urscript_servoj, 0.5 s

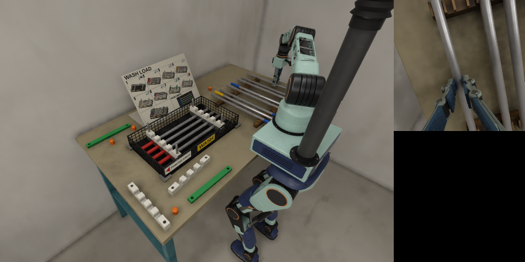R joints 61 74 8 40 -9 66 -56, 395 -584 42, 0 0 -100, -1 100 0, 16. Torso joints 397. Base. Camera -180 715 752, 55 -52 -65, -70 -71 -1
servoj([1.0630, 1.2993, 0.1470, 0.7038, -0.1553, 1.1435, -0.9696])
rq_move(225)
set_torso([0.397])
set_base([0.000, 0.000, 0.0000])

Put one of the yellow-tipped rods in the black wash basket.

servoj([1.0525, 1.1731, 0.1301, 0.8154, -0.1292, 1.1583, -0.8486])
rq_move(254)
